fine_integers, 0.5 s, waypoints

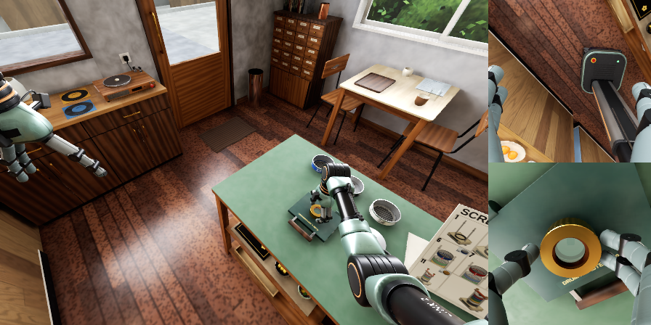R 562 -304 41, 0 0 -100, -99 -16 0, 61, tips 0 -40 145, 12 39 147, -12 38 146. L 411 362 472, 0 0 -100, 0 -100 0, 126, tips 0 75 145, 12 -74 147, -12 -74 147. Base. Camera 134 -1 782, 69 -1 -72, -2 -100 0
56243,-30417,4090,23904,-20374,18,6149,0,-4025,14501,1151,3875,14667,-1152,3793,14637,41095,36202,47168,31400,-4,-33,12610,0,7514,14544,1151,-7409,14653,-1152,-7409,14653,0,0,0

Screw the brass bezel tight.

56245,-30425,4215,29258,-11379,-6,6469,0,-4193,14499,1151,4080,14662,-1152,4044,14633,41082,36194,47175,31388,-3,-42,12610,0,7516,14543,1152,-7410,14652,-1151,-7410,14652,1,-4,-1
